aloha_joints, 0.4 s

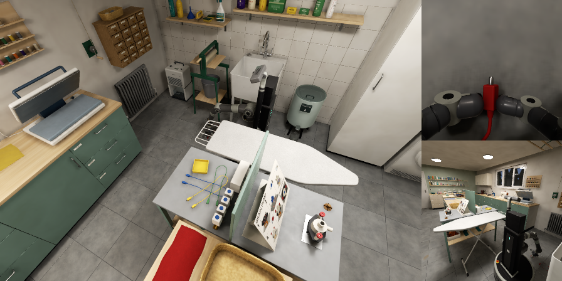R joints -1 100 -15 60 54 46 -79, 614 6 25, 0 35 -94, 98 18 7, 12, tips 0 -21 157, 30 105 172, 0 14 160, -30 109 169. Torso joints 345. Base. Camera -363 1627 2134, 33 -57 -75, -89 -46 -4
[-0.009, 1.740, -0.268, 1.043, 0.941, 0.798, -1.381, 0.08, 0.000, -0.021, 0.157, 0.030, 0.105, 0.172, 0.000, 0.014, 0.160, -0.030, 0.109, 0.169, 0.345, 0.000, 0.000, 0.000]

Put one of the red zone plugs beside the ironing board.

[-0.020, 1.661, -0.270, 1.138, 0.950, 0.801, -1.406, 0.00, 0.000, -0.019, 0.157, 0.030, 0.114, 0.165, 0.000, 0.011, 0.158, -0.030, 0.111, 0.167, 0.344, 0.000, 0.000, 0.000]
